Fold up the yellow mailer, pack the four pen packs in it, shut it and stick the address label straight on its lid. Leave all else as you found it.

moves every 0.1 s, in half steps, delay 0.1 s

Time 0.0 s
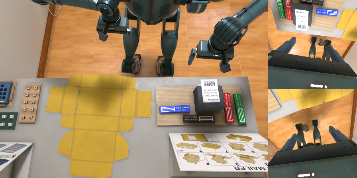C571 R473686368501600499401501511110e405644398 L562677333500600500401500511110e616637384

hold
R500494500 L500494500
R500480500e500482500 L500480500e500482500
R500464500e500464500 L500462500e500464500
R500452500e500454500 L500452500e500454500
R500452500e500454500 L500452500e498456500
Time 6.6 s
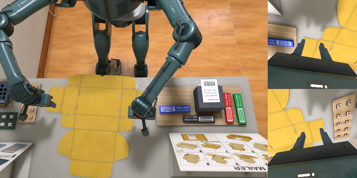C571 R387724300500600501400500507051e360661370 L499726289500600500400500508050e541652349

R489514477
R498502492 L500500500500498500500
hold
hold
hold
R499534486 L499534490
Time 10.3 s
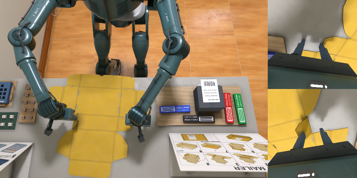C571 R414736290500600500400500507050e382668357 L495744285500600500400500507049e533665345

R528554497 L496500500
R514540499 L494490500
R504522500 L494478502
L492466502
L488464501
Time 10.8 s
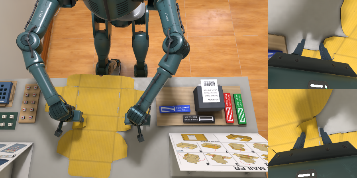C571 R417743289500600499400500507050e386672356 L495741285501600500400501507049e533664345

L480460501
L474460501
L468464500
L462472502
L450484501
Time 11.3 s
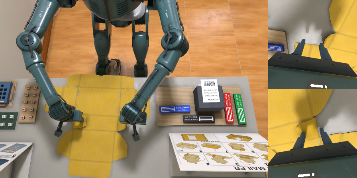C571 R417743289501600499400501507050e386672356 L489731286501600500400501507049e530659346

L436498503
L430510504
L432512504
L438522503
L444538503e444524501
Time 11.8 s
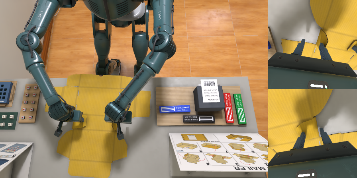C571 R417743289501600499400501507050e385672356 L473732287500600500400500507050e520662345

L458554502
L472558501
L486540499
L496516500
hold
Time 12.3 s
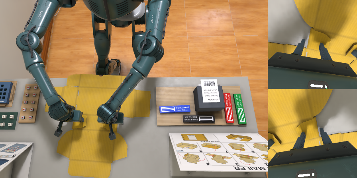C571 R417743289501600499400501507050e386672356 L465742287500600500400500507050e509669345

hold
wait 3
R492482502 L508480498
R480456503 L520454497
R460440502 L540440496
R446450505 L552450497
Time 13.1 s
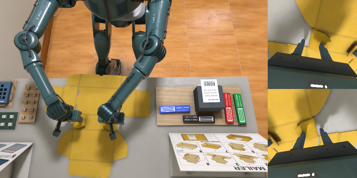C571 R416739290500600500400500507051e384669357 L467738287500600500400500507050e512666345

R432470504 L568470494e558468501
R427486510 L574486502e564472503
R442500543 L564500535e582466510
R466510580 L544510574
R475516601e413482559 L535514596
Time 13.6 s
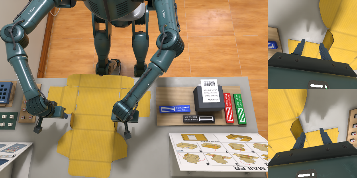C571 R399732296500600500400500507051e365664366 L484731291500600500400500507050e534655347

R477518603 L535516600
R479516601 L535516598e573472530
R479516603 L535516598
R477516603 L535516598e569498530
R477518601 L535516596
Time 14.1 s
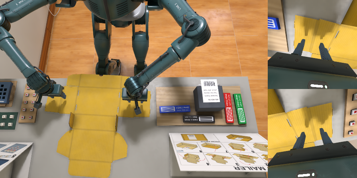C571 R394736320500600499400500507051e350662379 L493735314500600499400500507050e550649353

R479520595 L533520592
R481524585 L530524584e555522527
R487536555 L519534555e537534514
R499542526 L507542524e510530499
R512530505 L488530505e487514487
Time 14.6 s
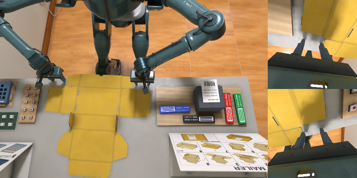C571 R389742343500600499400500507051e339665395 L501741336500600499400500507050e565654359

R522512499502500500500 L476512503e479504485
R520506499 L480502501
hold
hold
R508504498 L494502500500502504500
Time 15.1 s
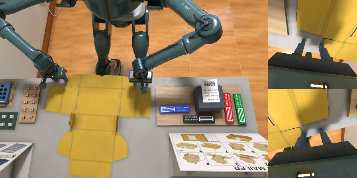C571 R391745344499600500400499507048e340666393 L499744337502600500400502507048e562655357

R506500500 L496502498
R508490500
R510478501
R512466499
R516462497
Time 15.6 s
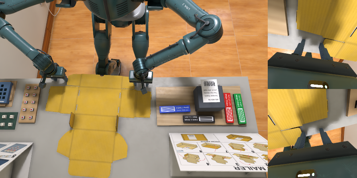C571 R391743344499600500400499507049e340666393 L499745337501600500400501507049e563656358

R522460495
R528460497e509480488
R534464498e513480483
R540472496e515480479
R552488495500500498500e522488467
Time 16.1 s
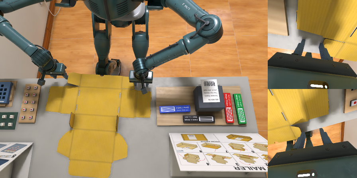C571 R396733344499600500400499507049e341661392 L499745337501600500400501507049e563655358

R562502495
R566506495
R564508495
R562520495
R556536495
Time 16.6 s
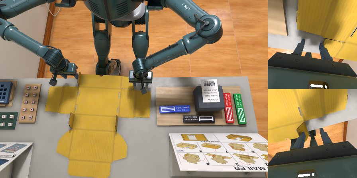C571 R411732342500600500400500507050e349660381 L499745337500600500400500507050e562656357

R542548496
R528552497 L498498500
R514540499 L496490500
R504522500 L496478500
R500512500 L494468500
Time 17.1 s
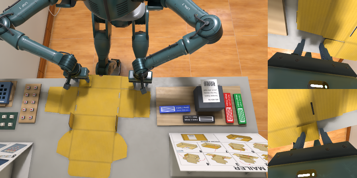C571 R421743342500600500400500507050e357664372 L498744337500600500400500507050e562655357

L488464499
L482460501
L476462501
L470466500
L464472502
